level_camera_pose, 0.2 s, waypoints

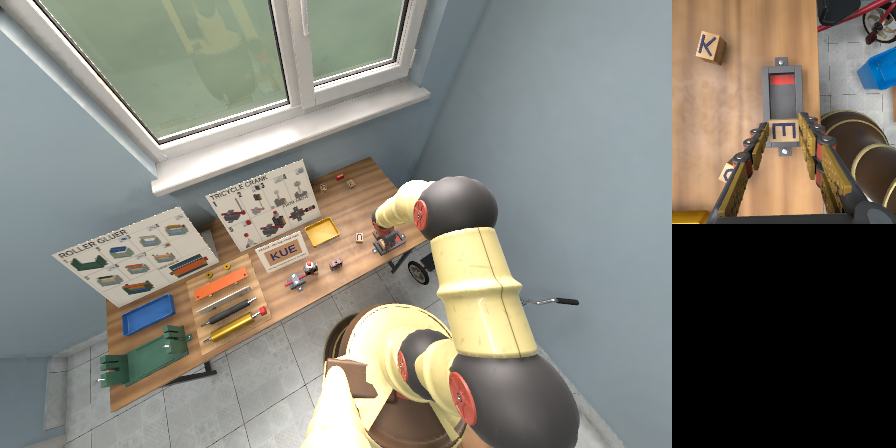R 225 918 419, 23 97 13, 48 0 -88, 43. Base. Camera 989, 0 88 48, 100 0 0
R556730355523597513548500412043 B500500500

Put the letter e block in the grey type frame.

R556731355523597513548500412033
